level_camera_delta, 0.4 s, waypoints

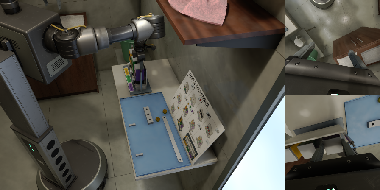R -4 910 1141, 3 100 0, 21 0 -98, 55. L -592 680 1483, 0 100 0, -88 0 47, 110. Camera 1941, 1 72 69, 100 -1 0

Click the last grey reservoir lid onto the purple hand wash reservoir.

R500493500501500500515 L501500500
